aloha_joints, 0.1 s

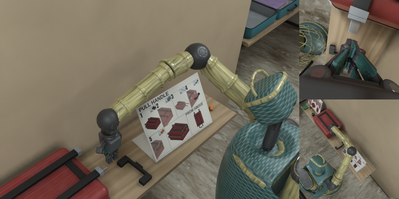R joints 124 -11 81 85 -54 -79 0, 521 390 223, 0 0 -100, 100 -1 0, 0. Torso joints 437. Camera -232 929 1412, 51 -52 -68, -71 -71 1
[2.172, -0.194, 1.411, 1.485, -0.951, -1.377, 0.004, 0.00, 0.437]

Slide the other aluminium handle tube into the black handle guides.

[2.189, -0.125, 1.420, 1.527, -0.947, -1.389, -0.006, 0.26, 0.438]
